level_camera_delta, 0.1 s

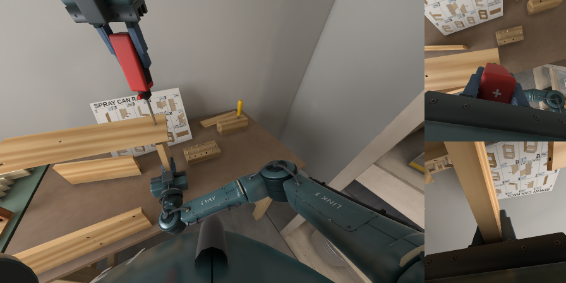R -165 409 342, -29 -1 96, -96 0 -29, 18. L -169 74 345, 3 96 28, 100 -1 -8, 42. Base. Head 0 42. Camera 569, 0 67 74, 100 0 0

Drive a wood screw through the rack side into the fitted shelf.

R500505500499500502482 L499514503498501501490 B500500500
